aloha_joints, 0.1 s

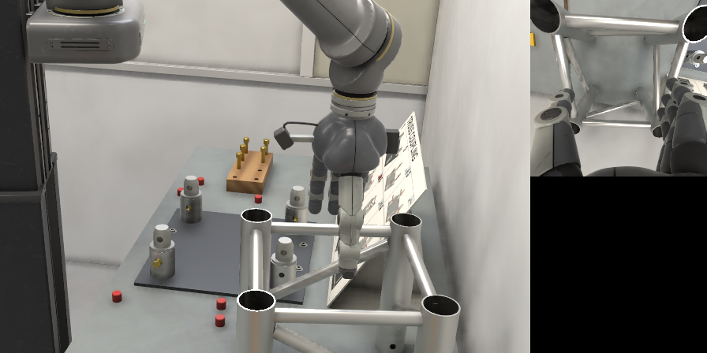R joints 68 60 26 68 -45 68 -143, 465 -561 294, 0 0 -100, 10 99 0, 152, tips 0 -89 177, 30 88 178, 0 88 178, -30 88 179. Torso joints 984. Base. Camera 237 -1446 775, 12 91 -41, 99 -11 4
[1.188, 1.050, 0.445, 1.180, -0.787, 1.187, -2.489, 1.00, 0.000, -0.089, 0.177, 0.030, 0.088, 0.178, 0.000, 0.088, 0.178, -0.030, 0.088, 0.179, 0.984, 0.000, 0.000, 0.000]

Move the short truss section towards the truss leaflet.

[1.187, 1.053, 0.444, 1.179, -0.787, 1.184, -2.487, 1.00, 0.000, -0.090, 0.176, 0.030, 0.088, 0.178, 0.000, 0.088, 0.178, -0.030, 0.088, 0.179, 0.984, 0.000, 0.000, 0.000]
